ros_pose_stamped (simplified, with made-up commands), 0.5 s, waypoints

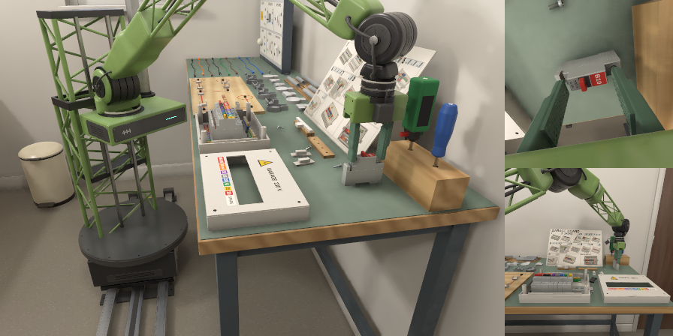R 1051 -22 64, 0 0 -100, 65 76 -1, 55. Base. Camera 1290 -700 377, -57 69 -45, 78 63 0
pose: {position: {x: 1.0511, y: -0.0223, z: 0.0641}, orientation: {x: -0.346, y: -0.938, z: 0.002, w: 0.001}}
gripper: {position: 0.0551}
base: {forward: 0.0000, left: 0.0000, turn_left: 0.000}

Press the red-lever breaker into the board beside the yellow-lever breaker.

pose: {position: {x: 1.0505, y: -0.0231, z: 0.0536}, orientation: {x: -0.346, y: -0.938, z: 0.003, w: -0.003}}
gripper: {position: 0.0371}
base: {forward: -0.0001, left: 0.0001, turn_left: 0.000}
